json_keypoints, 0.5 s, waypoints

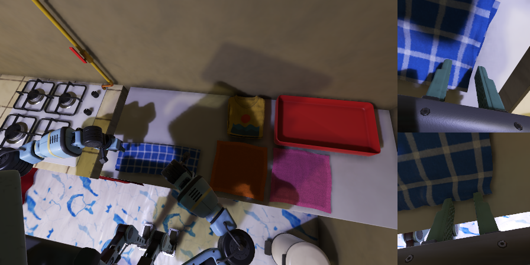R 445 -282 33, 1 0 -100, 0 -100 0, 28. L 536 82 39, 0 0 -100, -11 99 0, 34. Base. Camera 370 -456 898, 33 15 -93, 16 -98 -11
{"right": {"points": [444.7, -281.6, 153.1, 445.4, -257.7, 33.0, 445.3, -305.7, 33.1]}, "left": {"points": [535.6, 81.5, 158.7, 532.5, 108.4, 38.8, 538.5, 55.2, 38.6]}, "base": [0.0, 0.0, 0.000]}

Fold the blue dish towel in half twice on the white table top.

{"right": {"points": [443.3, -282.3, 136.9, 444.2, -258.3, 16.9, 444.1, -306.4, 16.9]}, "left": {"points": [534.6, 81.2, 158.8, 532.0, 108.5, 38.9, 538.1, 55.4, 38.7]}, "base": [-0.2, 0.2, 0.000]}
